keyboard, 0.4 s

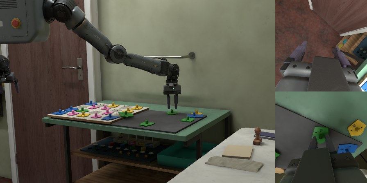R 183 452 2242, 0 100 0, 100 0 6, 30. L -817 372 2508, 1 91 42, 100 0 -3, 94. Base. Camera 503, 0 16 99, 100 3 0

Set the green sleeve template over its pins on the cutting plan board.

R> f17 x30
